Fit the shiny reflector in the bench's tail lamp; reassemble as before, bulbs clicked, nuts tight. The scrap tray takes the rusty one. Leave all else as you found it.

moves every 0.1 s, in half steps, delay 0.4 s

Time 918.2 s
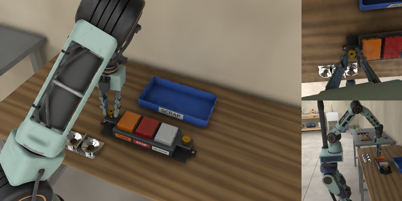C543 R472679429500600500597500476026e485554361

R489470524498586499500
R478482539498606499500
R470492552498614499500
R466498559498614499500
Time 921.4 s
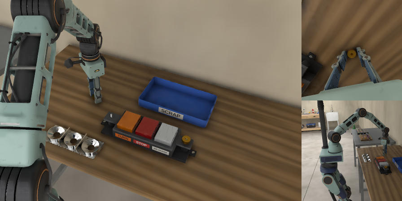C543 R452693465500600500449500586038e443572395

R538414471498586499500
R567450449498588499500
R593480431500588500500
R606494422500588500500
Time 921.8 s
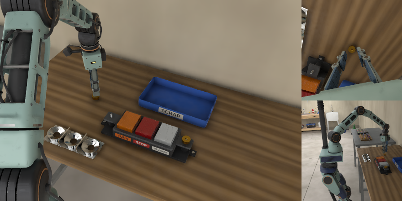C543 R452677465500600501485499599038e439563388

R609500417498588499500
R609500417498588499500
R607500419498586499500
R607498419498586499500
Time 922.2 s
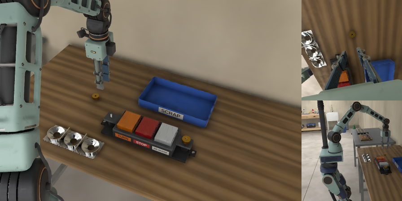C543 R468667453500600501548499588038e441555380

R607500419499586498500
R609500417499588498500
R609500417499588498500
R606500421498586499500
